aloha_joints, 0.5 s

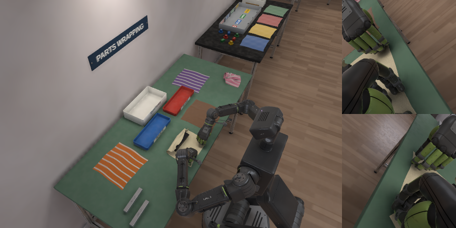R joints 54 48 -60 114 90 -68 -35, 386 -102 12, 1 2 -100, 0 100 2, 0, tips 16 51 117, 21 56 123, 4 56 123, -13 57 122, -28 59 109. L joints 56 42 -61 112 87 -71 -31, 391 75 15, 0 0 -100, 0 100 0, 34, tips 15 -19 125, 21 -66 125, 4 -70 125, -12 -58 122, -28 -62 109. Torso joints 343. Base. Camera 30 890 1407, 37 -58 -73, -85 -53 -1
[0.975, 0.738, -1.059, 1.952, 1.514, -1.234, -0.534, 0.35, 0.015, -0.019, 0.125, 0.021, -0.066, 0.125, 0.004, -0.070, 0.125, -0.012, -0.058, 0.122, -0.028, -0.062, 0.109, 0.950, 0.839, -1.049, 1.983, 1.575, -1.195, -0.609, 0.00, 0.016, 0.051, 0.117, 0.021, 0.056, 0.123, 0.004, 0.056, 0.123, -0.013, 0.057, 0.122, -0.028, 0.059, 0.109, 0.343, 0.000, 0.000, 0.000]

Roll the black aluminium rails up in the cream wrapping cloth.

[0.958, 0.735, -1.063, 1.950, 1.503, -1.215, -0.538, 0.18, 0.015, -0.022, 0.124, 0.021, -0.059, 0.125, 0.004, -0.071, 0.125, -0.013, -0.046, 0.121, -0.028, -0.052, 0.109, 0.946, 0.830, -1.059, 1.976, 1.561, -1.196, -0.605, 0.00, 0.018, 0.064, 0.111, 0.020, 0.040, 0.118, 0.005, 0.050, 0.122, -0.013, 0.053, 0.122, -0.028, 0.055, 0.109, 0.343, 0.000, 0.000, 0.000]
